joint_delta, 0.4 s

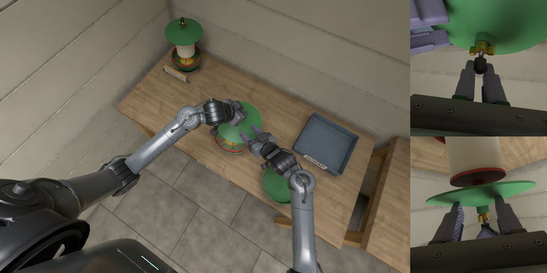R joints 18 10 -27 78 -42 -19 14, 561 41 261, 44 75 -49, -86 50 0, 50. L joints 13 11 -18 99 -29 -58 31, 595 100 317, 66 -27 -70, 38 92 0, 17. Torso joints 615. Base. Camera 207 30 983, 31 19 -93, 54 -84 0

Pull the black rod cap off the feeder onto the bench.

R500499498498502497499500 L501497507505489492504483 B500500500
